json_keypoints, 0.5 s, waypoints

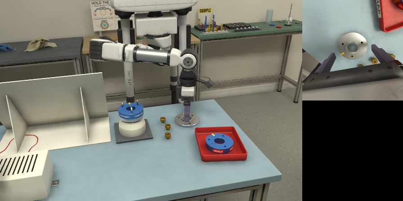R 608 71 49, -1 0 -100, 97 -25 -1, 110. Base. Camera 1557 -156 588, -89 7 -45, 10 99 -4
{"arm": {"points": [609.6, 71.6, 169.3, 545.4, 87.1, 49.9, 671.3, 55.0, 48.7]}, "base": [0.0, 0.0, 0.000]}

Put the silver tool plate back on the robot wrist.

{"arm": {"points": [609.0, 70.7, 134.3, 545.2, 86.5, 14.7, 671.2, 54.5, 13.9]}}
